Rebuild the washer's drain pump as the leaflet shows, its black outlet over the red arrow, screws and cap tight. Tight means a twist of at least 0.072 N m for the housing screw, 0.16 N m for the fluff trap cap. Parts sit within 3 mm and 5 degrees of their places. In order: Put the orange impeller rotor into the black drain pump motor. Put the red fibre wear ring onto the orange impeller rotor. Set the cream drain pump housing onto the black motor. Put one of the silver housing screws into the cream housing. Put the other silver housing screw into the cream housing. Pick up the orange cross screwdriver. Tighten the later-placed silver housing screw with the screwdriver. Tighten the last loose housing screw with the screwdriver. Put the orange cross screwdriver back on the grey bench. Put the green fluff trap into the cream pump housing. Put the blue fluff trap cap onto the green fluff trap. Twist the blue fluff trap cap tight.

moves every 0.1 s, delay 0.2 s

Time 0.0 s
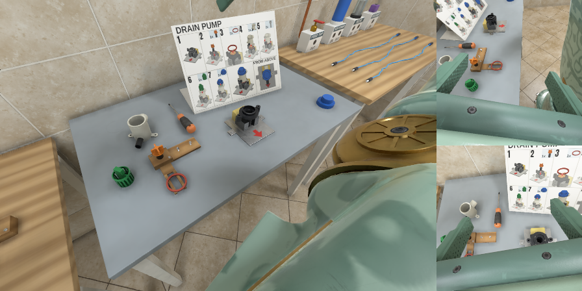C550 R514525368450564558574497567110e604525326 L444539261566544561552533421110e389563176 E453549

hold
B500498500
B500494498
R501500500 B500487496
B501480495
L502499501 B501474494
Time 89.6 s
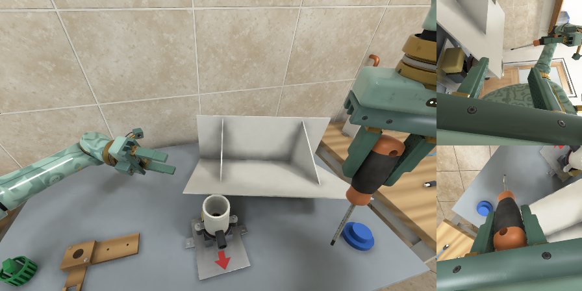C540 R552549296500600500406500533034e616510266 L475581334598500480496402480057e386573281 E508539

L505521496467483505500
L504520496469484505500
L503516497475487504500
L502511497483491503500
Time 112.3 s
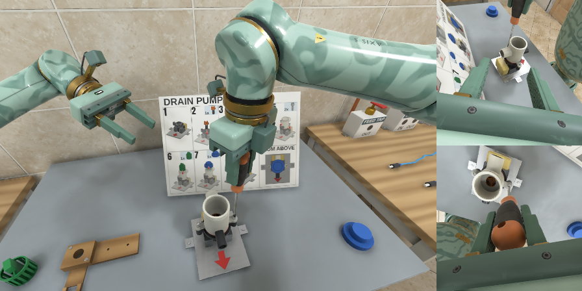C540 R512569313500600499571501570033e581524294 L463557336582546466461501408054e386548291 E508539

hold
hold
R500502500500520500500e500508502
R499502499500541499500 L500500500
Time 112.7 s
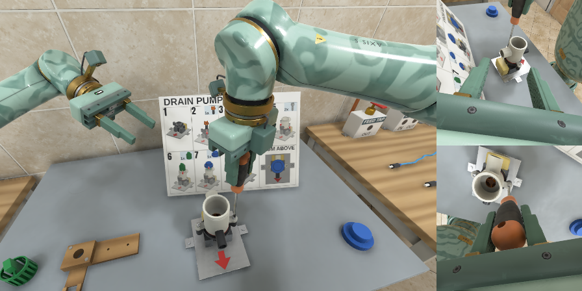C540 R513569313500600500575500567033e582524294 L463557336582546466461501408054e386548291 E508539

R501502499500547500500
R500502499500548500500
R501502501499549500500e498514503
R501502500499549500500
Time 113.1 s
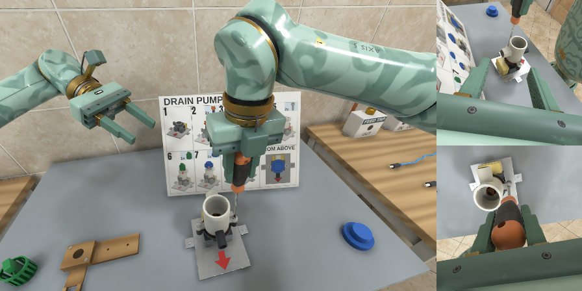C540 R512569313500600500599500510033e581528295 L463557336582546466461501408054e386548291 E508539

R501502499500548500500
R499502499500548499500
R499502501499548499500
R500502499500549500500
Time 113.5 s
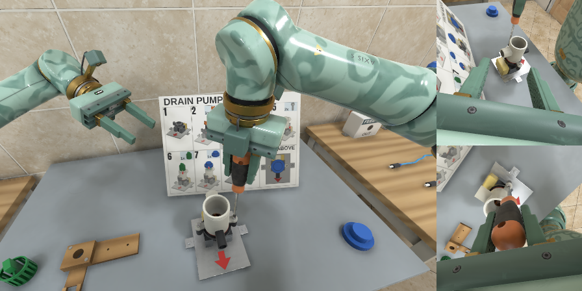C540 R512569313500600500580500441033e580533296 L463557336582546466461501408054e386548291 E508539

R501502499500549500500e502505500
R500502499500545500500
R500502499500528500500
hold
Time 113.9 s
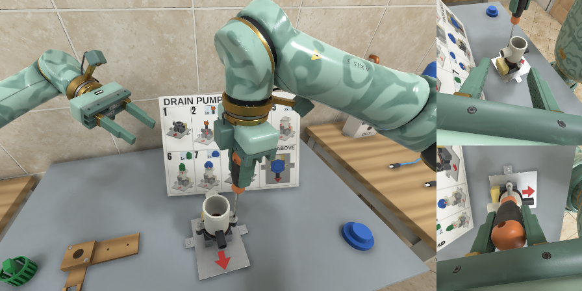C540 R512569313500600500520500402033e579535296 L463557336582546466461501408054e386548291 E508539

R501502500
R500502501499500500500
hold
R500502500
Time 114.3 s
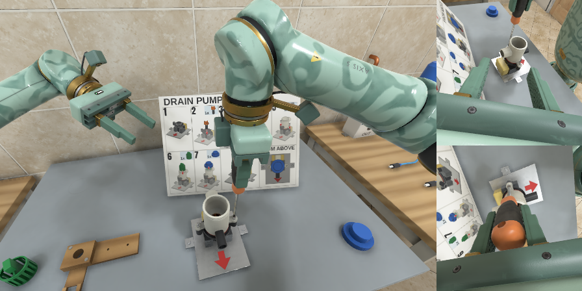C540 R512569313500600500512500401033e579536296 L463557336582546466461501408054e387548291 E508539

hold
R501498500
R500495499500496500500
R500494500500476500500
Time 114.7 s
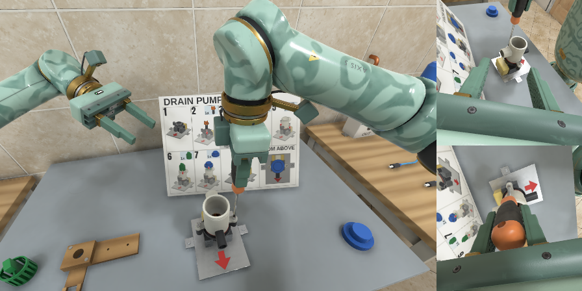C540 R512569313500600500512500401033e579535296 L463557336582546466461501408054e387548291 E508539

R500497498501454500500
R501499499501445501500
R501499500500445501500
R500499500500444500500
